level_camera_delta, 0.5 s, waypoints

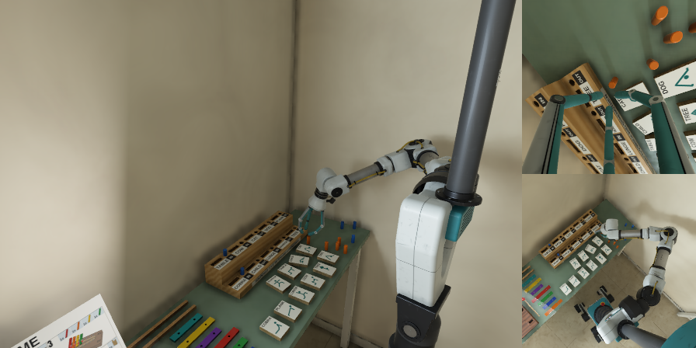R 208 771 1305, -25 96 16, -8 14 -99, 27, tips 0 -20 199, 17 10 200, -17 10 200. Base. Camera 847, 0 35 94, 100 0 0

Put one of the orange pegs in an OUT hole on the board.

R518507510501500500499t500501500i499500500m500500500 B500500500
